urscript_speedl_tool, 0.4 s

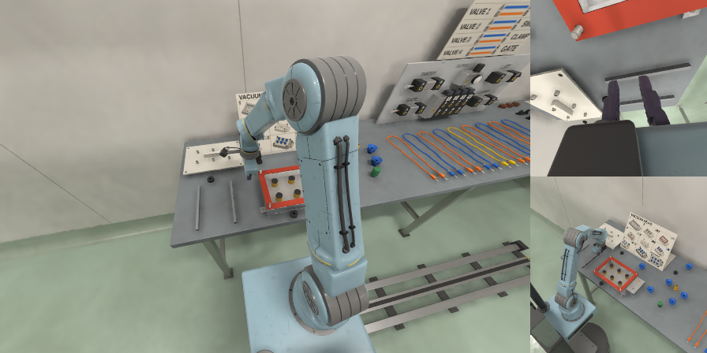R -68 516 483, -12 99 -3, 21 0 -98, 26. Base. Camera 625, 0 75 66, 100 0 0

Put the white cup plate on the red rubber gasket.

speedl(in_tool([-0.120, -0.197, 0.020, 0.00, -0.18, 0.00]), a=5)
rq_move(162)
set_base([0.000, 0.000, 0.000])
